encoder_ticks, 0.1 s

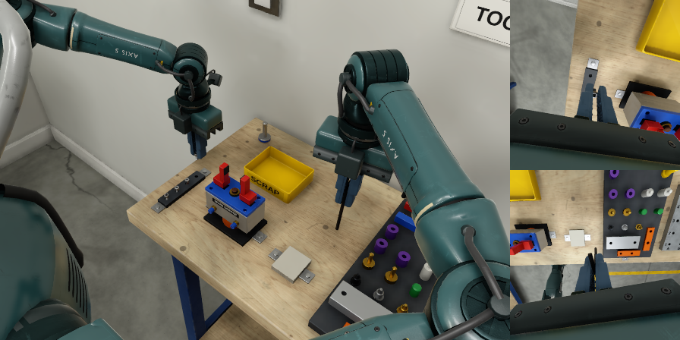R joints 106 39 -93 89 -77 98 -142, 496 -196 223, -2 0 -100, 20 -98 0, 4. L joints 106 29 -119 84 -73 72 -131, 523 163 91, -1 0 -100, 0 -100 0, 8. Torso joints 398. Base. Camera 57 -368 707, 56 45 -69, 64 -77 2
3252,2496,985,3057,1170,3160,434,4,3251,2381,698,3007,1215,2863,554,8,398,0,0,2048

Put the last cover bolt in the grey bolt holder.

3251,2496,985,3058,1169,3159,435,0,3217,2379,670,2998,1195,2816,548,0,399,0,0,2048
